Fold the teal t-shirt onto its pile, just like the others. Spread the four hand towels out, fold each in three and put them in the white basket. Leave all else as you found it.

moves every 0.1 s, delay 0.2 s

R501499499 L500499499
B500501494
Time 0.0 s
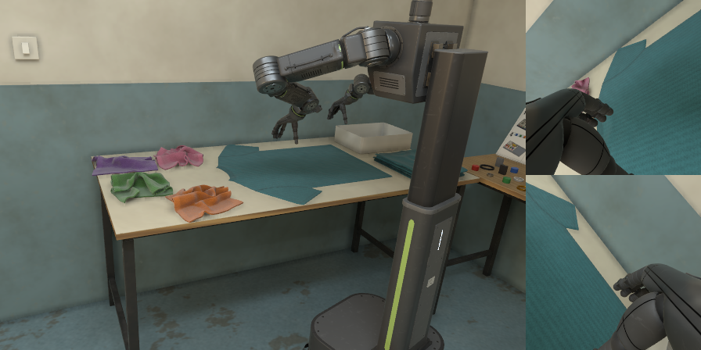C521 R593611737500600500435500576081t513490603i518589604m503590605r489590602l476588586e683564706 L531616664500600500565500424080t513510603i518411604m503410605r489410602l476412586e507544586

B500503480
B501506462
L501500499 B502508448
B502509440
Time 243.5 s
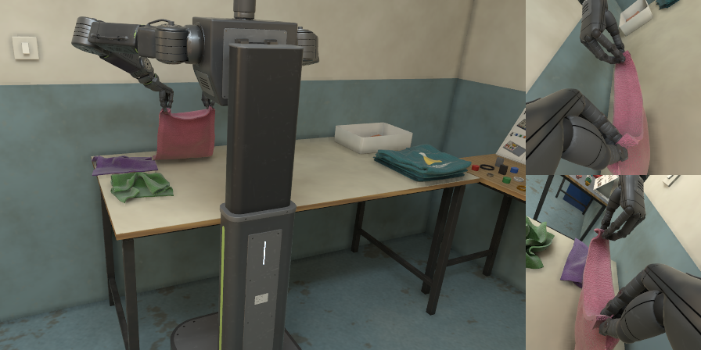C521 R449596702492600496400492499000t511531605i517544606m502543606r490539602l476540592e545535686 L409596683508600504437508423001t511470605i514456606m503456605r489461602l477460592e368524600

hold
R501489501499500502500 L501488501501500498500
R501477504498500504500 L500476503502500496500
R501462507497500506500 L500462506504500494500
R501452509496500508500 L499452508504500492500
R502446511496500509500e508490499 L499446510505500491500e498493493
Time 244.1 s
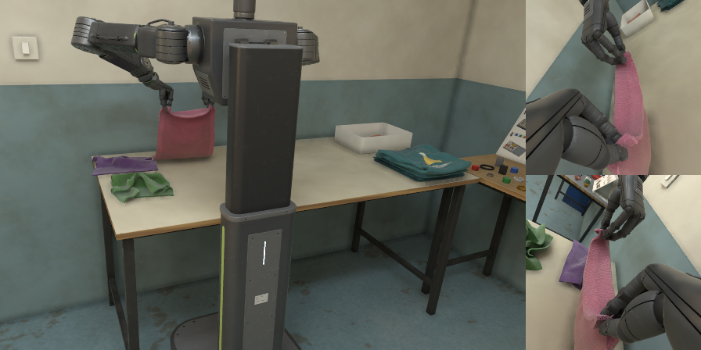C521 R449592703489599495401489499000t511531605i517544606m502543606r490539602l476540592e546534686 L409592684511599505437510423001t511470605i514455606m503455605r489461602l477460592e367523599

R501444513495500510500e507489499 L498444511505500490500e499492497
R501444514495500511500 L499444512505500489500
R501444515495500511500 L499444513505500488500
R501444515495500512500 L498444513506500488500
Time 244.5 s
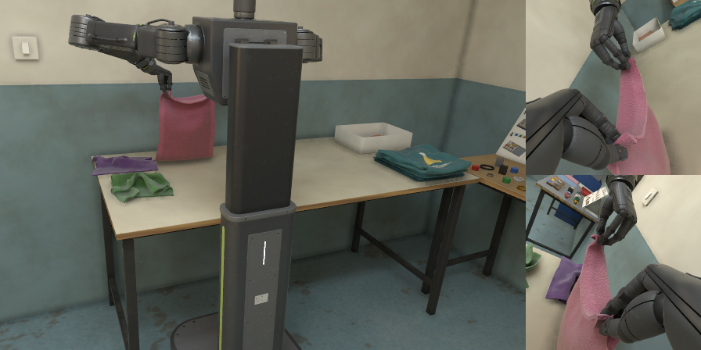C521 R449575707480597490402480500000t511531605i517544606m502543606r490539602l476540592e549530685 L409575687520597510439521424001t511469605i514455606m503455606r489461602l477460592e366521596

R501445514495500512500 L498445513506500488500
R501453512495500510500 L498453511505500490500e502497503
R501463509496500508500 L499463508504500492500e503495506
R500477506e496496501 L499477505
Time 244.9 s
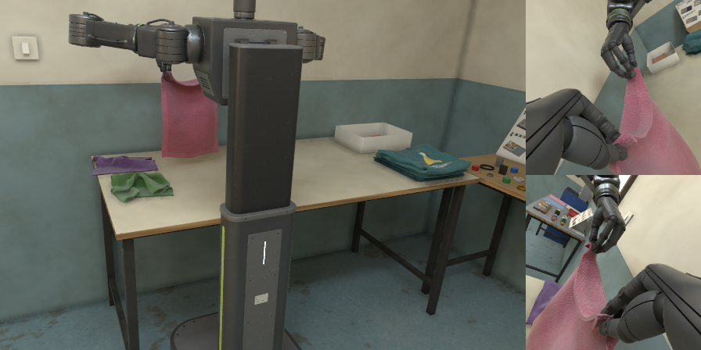C521 R448558711468593484405468501000t511531605i517544606m502544606r490539602l476540592e550529685 L408557692533593516442533425001t511469605i514455606m503455606r489461602l477460592e366520596

R500488502499500503500e497497501 L500488502
hold
hold
hold
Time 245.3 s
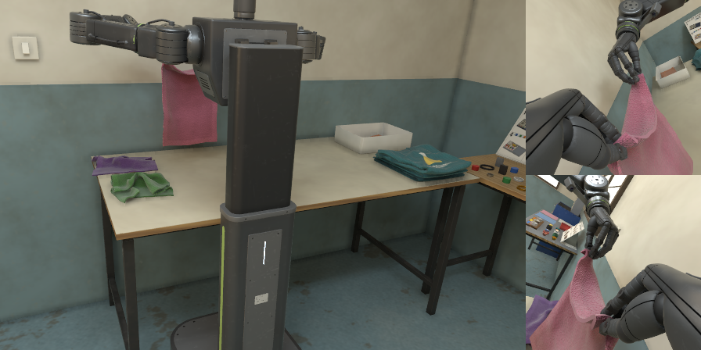C521 R448550714463591482407462502000t511531605i517544606m502544606r490539602l476540592e550528686 L408550694537591518444538426001t511469605i514454606m503454606r489461602l477460592e366518597

hold
hold
hold
hold
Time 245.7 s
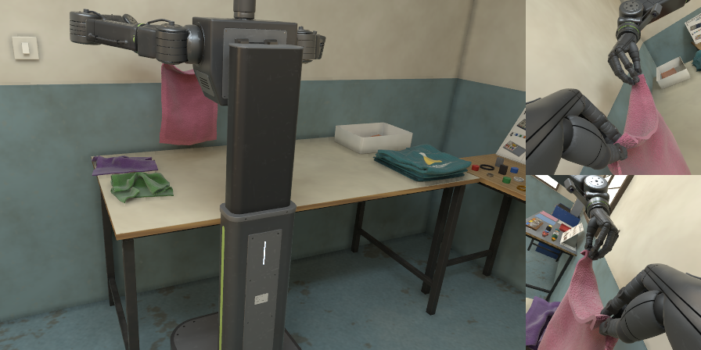C521 R448550714462591482408462502000t511531605i517544606m502544606r490539602l476540592e550527686 L408550694538591519444538426001t511469605i514454606m503454606r489461602l477460592e366518597

hold
hold
B500498500
B499493500
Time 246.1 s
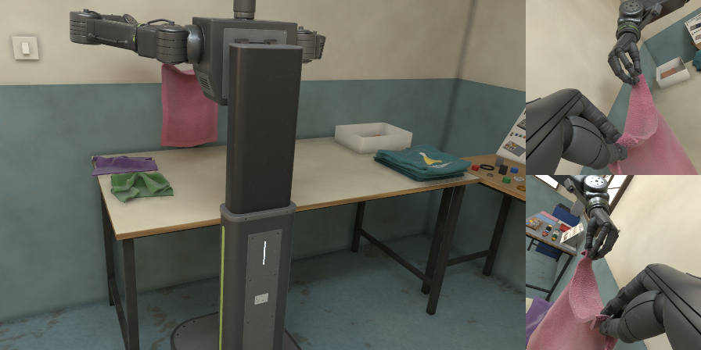C521 R448550714462591482408462502000t511531605i517544606m502544606r490539602l476540592e550527686 L408550694538591519444538426001t511469605i514454606m503454606r489461602l477460592e366518597

B497486500
L503499499500500500500 B495478500
B494470500
B493463500
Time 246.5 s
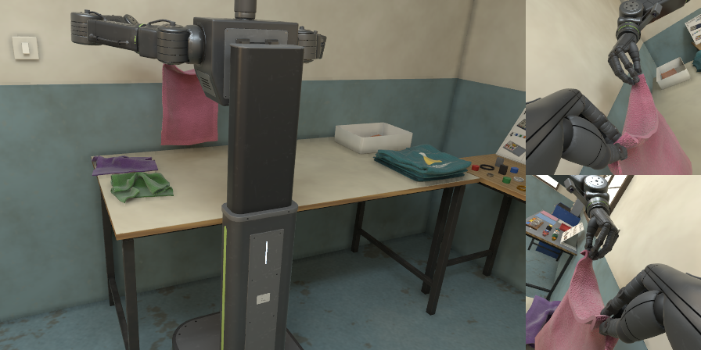C521 R451550714463591482407462502000t511531605i517544606m502544606r490539602l476540592e555527687 L411550695538591519444538426001t511469605i514454606m503454606r489461602l477460592e372518598

L504499500 B491456500
R502500500 B490450500
B489446500
B488442500
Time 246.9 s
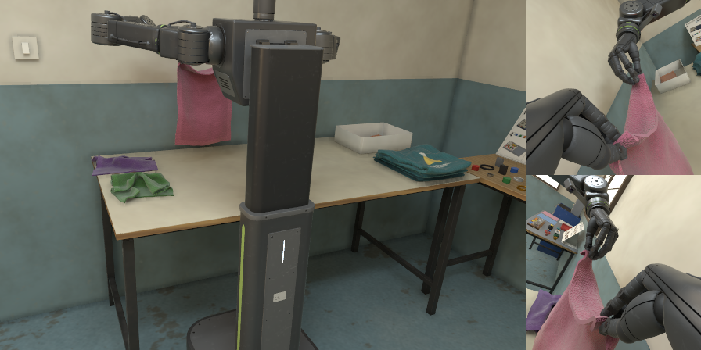C521 R468550719462591482407462502000t511531605i517544606m502544606r490539602l476540592e573528691 L428550699538591519444538426001t511469605i514454606m503454606r489461602l477460592e389518603

B487438499
B487434499
B487433500
B487432500
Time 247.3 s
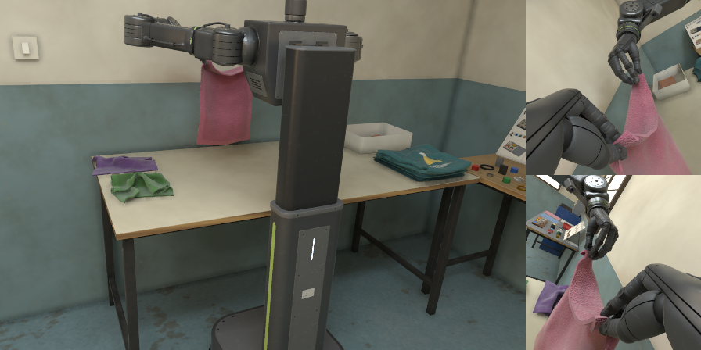C521 R493550725462591482407462502000t511531605i517544606m502544606r490539602l476540592e599528698 L453550706538591519444538427001t511469605i514454606m503454606r489461602l477460592e415519609

B486432500
B486432500
B487434500
B488437499
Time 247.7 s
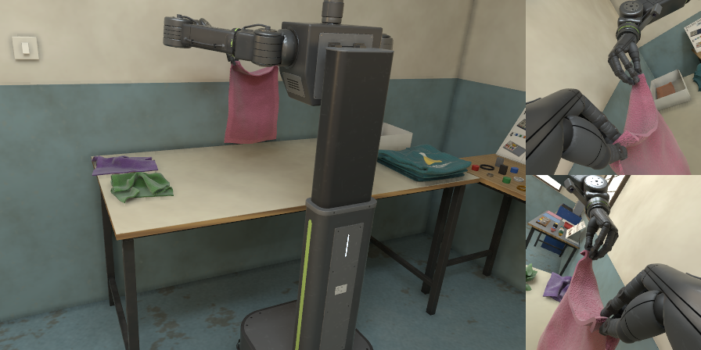C521 R522550733462591482408462502000t511531605i517544606m502544606r490539602l476540592e627528705 L482550713538591518444538426001t511469605i514454606m503454606r489461602l477460592e443519617

B488440499
B488444500
B490449500
B491456500
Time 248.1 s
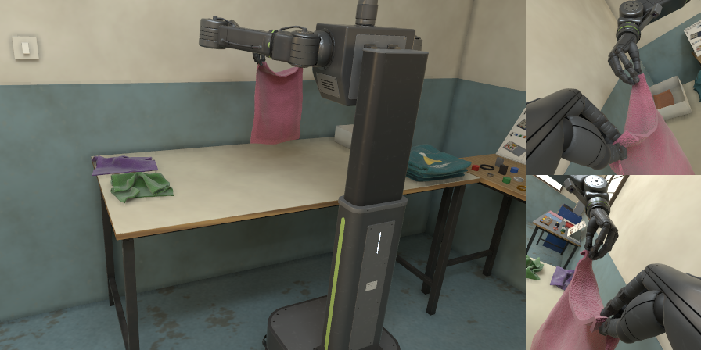C521 R549550739462591482408462503000t511531605i517544606m502544606r490539602l476540592e652528712 L509550720538591518444538427001t511469605i514454606m503454606r489461602l477460592e469519623

B492462500
B494469500
B496475500
B497483500
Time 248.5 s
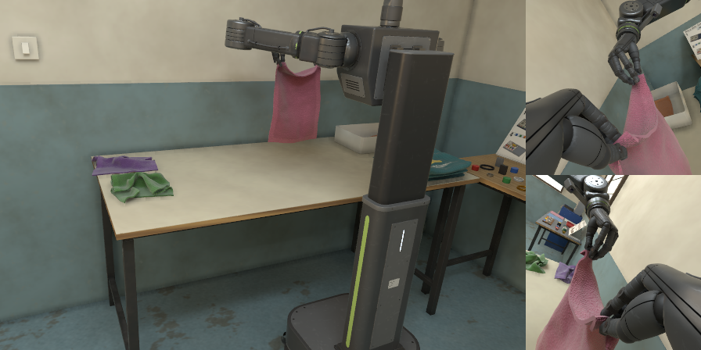C521 R567550744462591482408462503000t511531605i517544606m502544606r490539602l476540592e669528716 L527550725538591518444538427001t511469605i514454606m503454606r489461602l477460592e485519628

B498491500
hold
hold
hold
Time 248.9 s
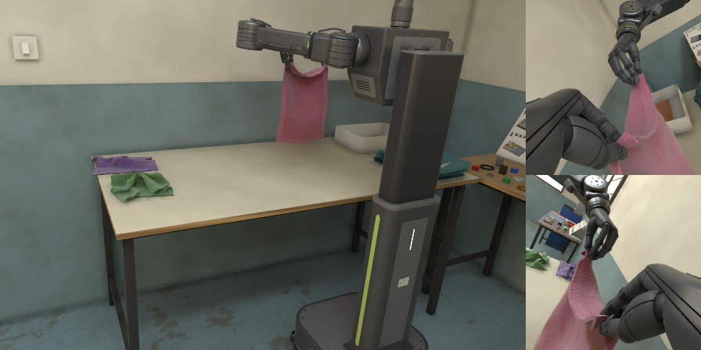C521 R573550746462591482408462503000t511531605i517544606m502544606r490539602l476540592e674528717 L533550727538591518444538427001t511469605i514454606m503454606r489461602l477460592e490519629

hold
hold
hold
hold
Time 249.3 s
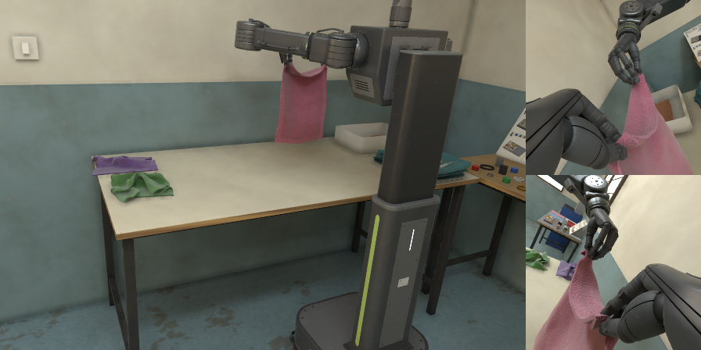C521 R572550745462591482407462502000t511531605i517544606m502544606r490539602l476540592e674528717 L532550726538591518444538427001t511469605i514454606m503454606r489461602l477460592e490519629

hold
hold
hold
hold
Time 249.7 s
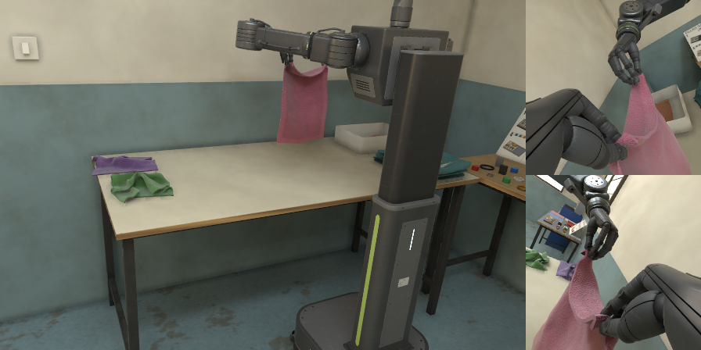C521 R572550745462591482408462503000t511531605i517544606m502544606r490539602l476540592e674528717 L532550726538591518444538427001t511469605i514454606m503454606r489461602l477460592e490519629

hold
hold
R499507502501500499500 L499507502500500501500
R497516506501500498500 L497516506499500502500
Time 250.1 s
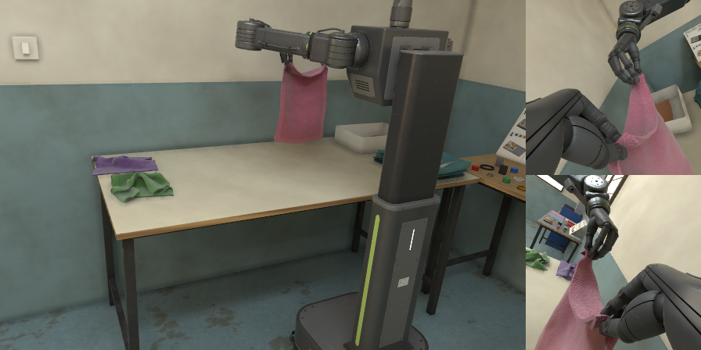C521 R572550745462591482408462503000t511531605i517544606m502544606r490539602l476540592e674528717 L532550726538591518444538427001t511469605i514454606m503454606r489461602l477460592e490519629

R495525509501500497500 L496526509499500503500
R495531509502500497500 L496532509498499503500
R497532505502500497500 L498533505498499503500
R500531499502500497500 L501531500499500503500
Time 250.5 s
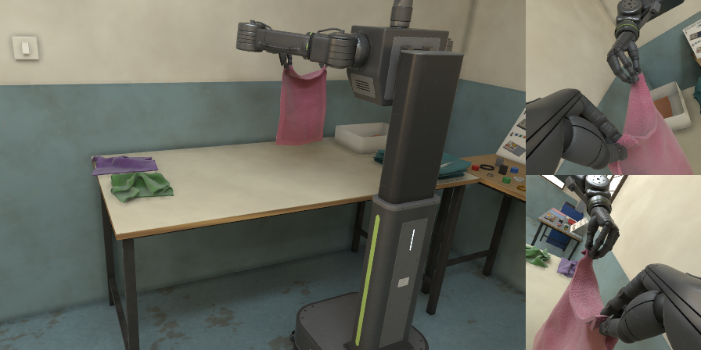C521 R571555748464592482407464502000t511531605i517544606m502544606r490539602l476540592e671530718 L531555728536592517443536426001t511469605i514454606m503454606r489461602l477460592e491522632

R504527491502500497500 L504528491499500504500e499506499
R507525484502500497500e509505497 L508525484
R510523478502500497500 L510523478499500503500
R512523474502500497500 L512522474499500503500
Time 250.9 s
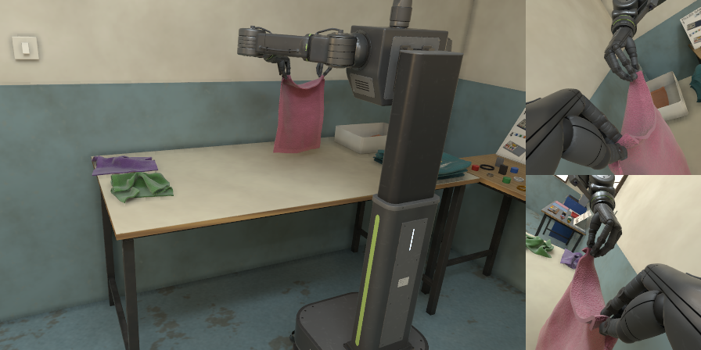C521 R571566748467593484406467501000t511531605i517544606m502544606r490539602l476540592e671534717 L531566728533593516442533425001t511469605i514455606m503454606r489461602l477460592e491524632

R514523469501500497500 L514523469498500503500
R516523465501500497500 L517523465498500503500
R518523461501500497500 L518523462498500503500
R519524459501500497500e524499491 L520524460499500503500e493495482
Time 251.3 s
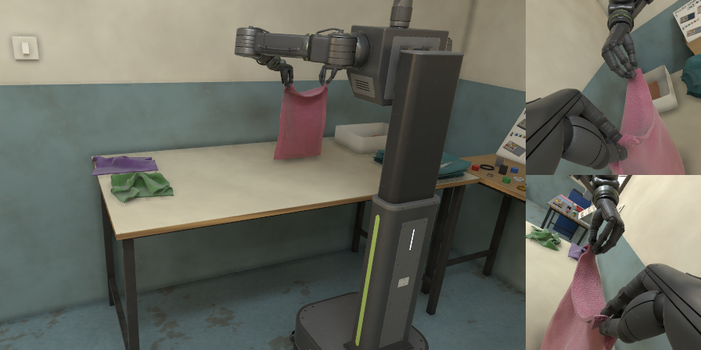C521 R575574740470595486405470501000t511531605i517544606m502544606r490539602l476540592e678534715 L535574720530594515441530425001t511469605i514455606m503455606r489461602l477460592e489525626

R519527458501500497500 L520526459499500503500e495494485
R518529459501500497500 L519529459498500503500e496494488
R518534459501500496500 L519533460498500504500e498493493
R518537460501499496500 L519537460498500504500e500491499
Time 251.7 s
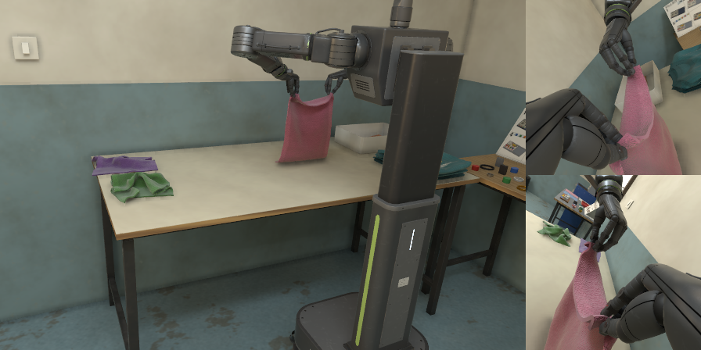C521 R581582727473596488404473501000t511531605i517544606m502544606r490539602l476540592e686534712 L541582708526596513440527424001t511469605i514455606m503455606r489461602l477460592e487523620

R517537463502499496500 L518537463498500504500e503488507
R515534466502499496500 L517535466498501503500e504488512
R514534467502500496500e503506497 L517534467498501503500e500512501
R515537466501500496500e505515494 L518537465498501503500e495541485
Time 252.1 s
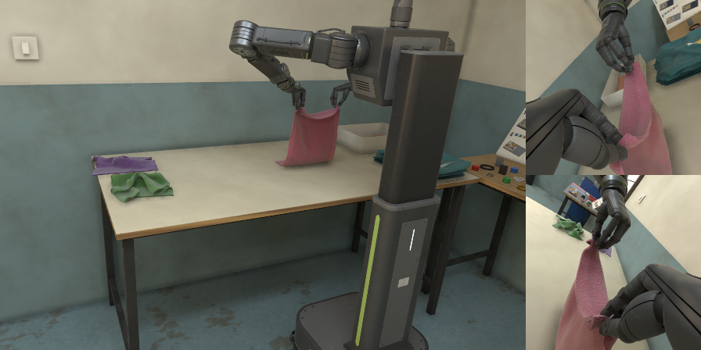C521 R587594715478597490403477500000t511531605i517544606m502544606r490539602l476540592e690536710 L547594696522597512440523424001t511469605i514455606m503455606r489461602l477460592e487519621

R516541463501500496500 L518540463498500504500
R516543460502500496500 L516543462498499505500
R517543460502500496500 L516543462499499505500
R517543461502500496500 L517544463499499505500
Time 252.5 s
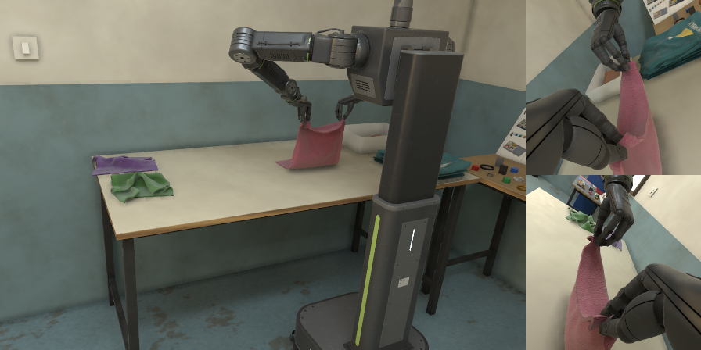C521 R592607704482598491402482500000t511531605i517544606m502543606r490539602l476540592e692542707 L553606685519598508438518424001t511469605i514455606m503455606r489461602l477460592e486534615

R518544462502500496500 L518544463499500504500
R517544461502500496500 L518544462498500504500
R517544461502500496500 L518544461498500504500
R517544461502500496500 L518544462498500504500
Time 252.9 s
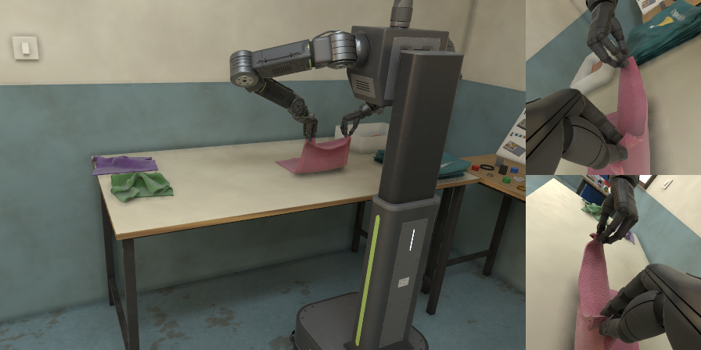C521 R598621692486599493401486499000t511531605i517544606m502543606r490539602l476540592e695552702 L558621673514599507438514423001t511469605i514455606m503455606r489461602l477460592e488549607

R517543463502500496500 L518543463499500504500
R516541465502500496500 L517541465499500504500
R515538467502499496500 L516538467499500504500
R513534471 L514535471
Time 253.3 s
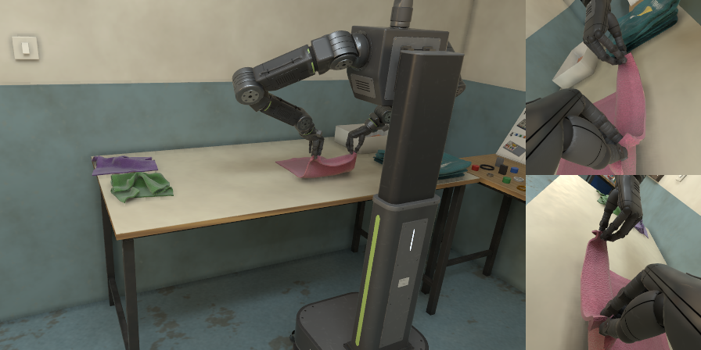C521 R604635680491599495400491499000t511531605i517544606m502543606r490539602l476540592e697563694 L564635661510599505437510423001t511469605i514455606m503455606r489461602l477460592e492561601

R512531474501500497500 L512531474499500503500
R510528477501500498500 L511528477
R510526479501500498500 L511525479498500502500
R509523481501500498500 L509523481499500502500
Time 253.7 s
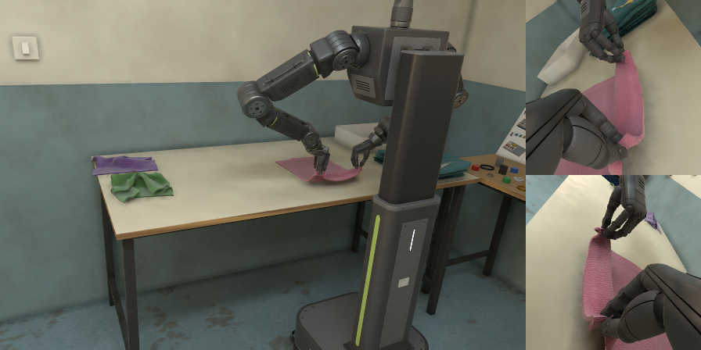C521 R608647671494600497400494499000t511531605i517544606m502543606r490539602l476540592e698570688 L568647652506600503437507423001t511469605i514455606m503455606r489461602l477460592e497568596

R507520483501500498500 L508520484499500502500
R506516487501500498500 L506515487499500502500
R504511491 L504511491
hold
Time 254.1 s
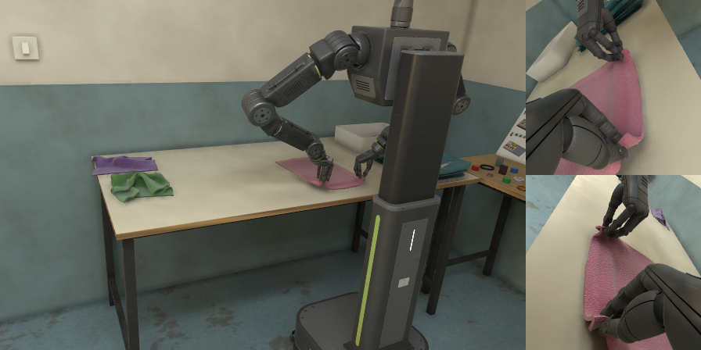C521 R611654665496600498400496499000t511531605i517544606m502543606r490539602l476540592e698574683 L571654646504600502437504423001t511469605i514455606m503455606r489461602l477460592e501573593

hold
hold
hold
hold
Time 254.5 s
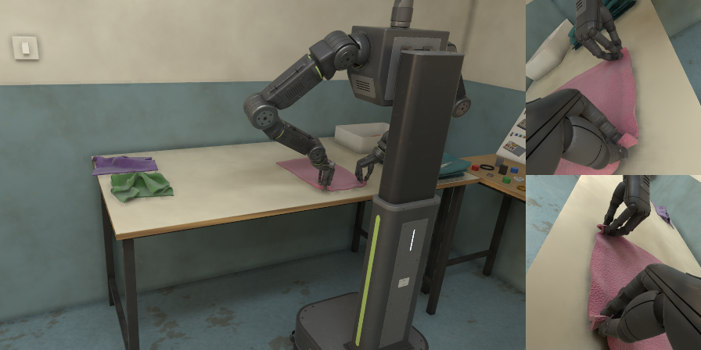C521 R612656664497600498400497498000t511531605i517544606m502543606r490539602l476540592e698575682 L572656644503600501437503423001t511469605i514455606m503455606r489461602l477460592e501574592

R501500499
R502500499t504521492i500490496m501496497r499503500l499503501 L499500498t504481492i503511496m500503498r500497500l498497500
R503500500t503504497i501505500m501508499r499513501l498512501 L498500497t502496497i503499499m500493499r499486501l497488501
R504499500t502489499i501515500m500516499r499521501l500521500 L497500497t501511499i502485500m500487500r499479501l498479501
R504499500t502484499i500518499m501519500r500519500l501522499 L497499497t500515500i500484500m500484500r499478501l501480500
R504499500t501483500i500515499m501513500r501512499l502513499 L497499497t500516500i501483499m500487500r501488499e497496501
R504500500t500491500i500508499r501506499l501506499 L497499497t500508500i501492499m500494500r501494499l502494499
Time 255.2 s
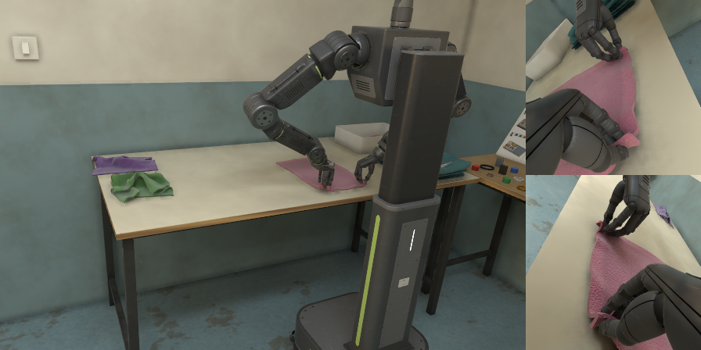C521 R612656664497600498400497498014t512527604i518553606m502554605r489554603l475556593e699574682 L571656644503600501437503423014t512473604i517448606m503446605r488446603l474445593e501573592

R505500501t500498500i500502500 L497500497l501497499
R505500501 L497500497
R505499501 L497500497
Rm500499500 L497499497
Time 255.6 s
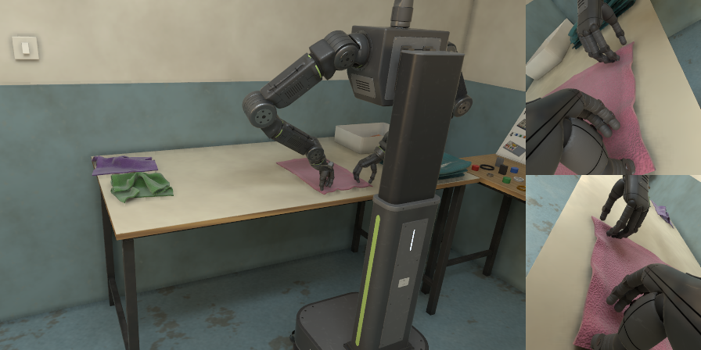C521 R614656664497600498400497498036t513515604i518563605m504564605r490563602l477565592e699573682 L570656643503600501437503423035t512485604i518436605m503437605r489436602l477436592e500572592

R503499500
R502500499
R501500499
L500500499
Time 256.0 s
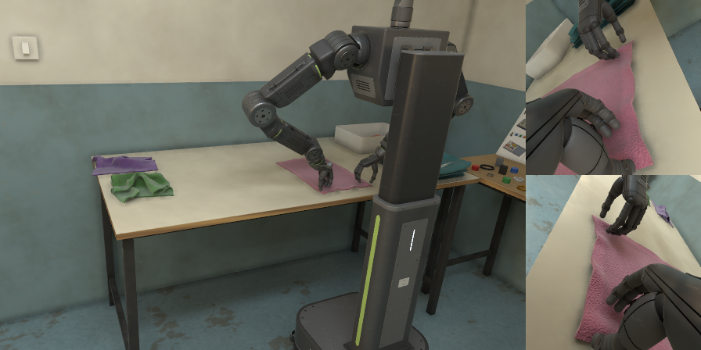C521 R615656665497600498400497498035t513516604i518563605m504563605r490563602l477565592e700573682 L569656642503600501437503423035t512485604i518436605m503437605r489436602l477435592e500572591

hold
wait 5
R500494500500503500500 L500494499500498500500
R500487501500505500500 L499487500500495500500
R500479502500507500500 L498479500500493500500
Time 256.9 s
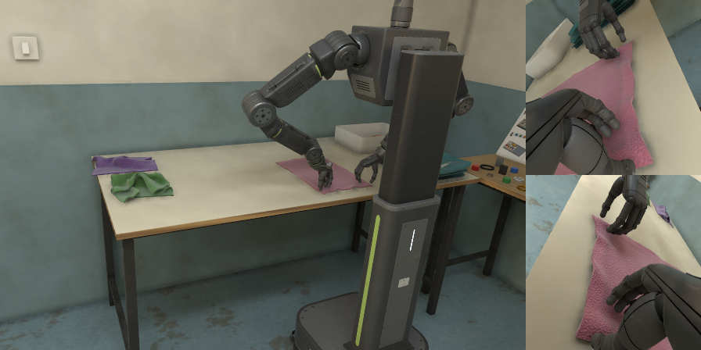C521 R615656665497600498400497499035t513516604i518563605m504563605r490563602l477565592e700573681 L569656642503600501437503422035t512485604i518436605m503437605r489436602l477435592e500572591

R501474504500507500500 L497474501500493500500
R501471509 L493471505500495500500
R500470517501503499500 L487470511500497501500
R498470530e502477522 L478470521
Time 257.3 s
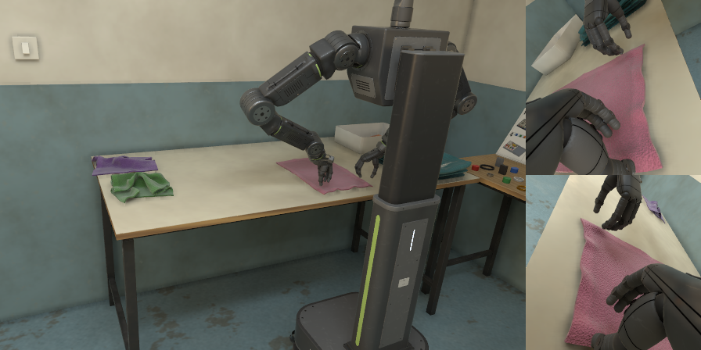C521 R615649666497600498400497506035t513516604i518563605m504563605r490563602l477565592e703570681 L568649643503600502443503418035t512485604i518436605m503437605r489436602l477435592e498569588

R496471540501501498500 L471471529499500502500
R496475543501500498500 L469475531499500502500
R497480538501500498500 L473480528499500502500
R498488525 L482488518
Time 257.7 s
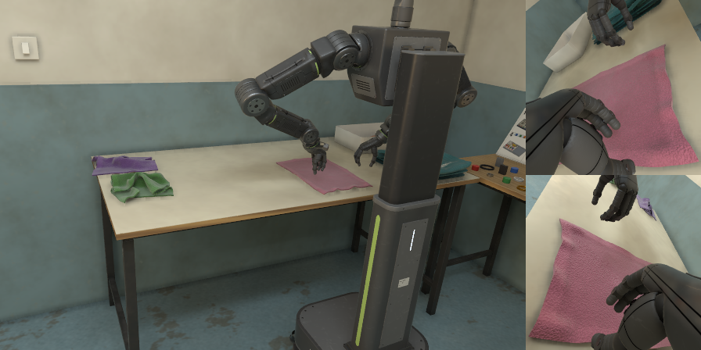C521 R614639677499600500400499508035t513516604i518563605m504563605r490563602l477565592e703562688 L559639651501600501444501417035t512485604i518436605m503437605r489436602l477435592e493561592

hold
R500497504 L498497502
hold
hold
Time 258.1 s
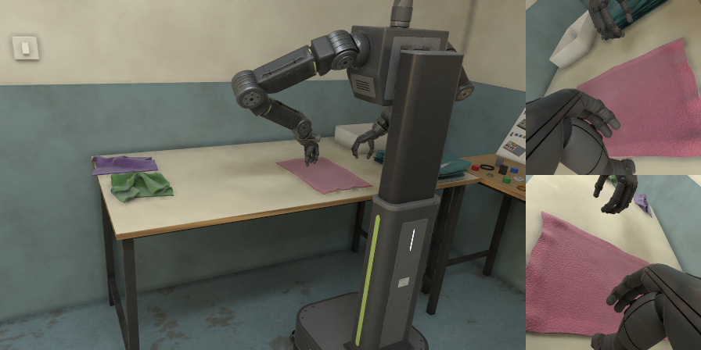C521 R613636684500600500400500507035t513516604i518563605m504563605r490563602l477565592e703559691 L555636655500600500444500417035t512485604i518436605m503437605r489436602l477435592e491557594

hold
R496500507500505500500 L497500508500495500500
R492500514500511500500 L494500516500489500500
R486500524500517500500 L490500526500483500500
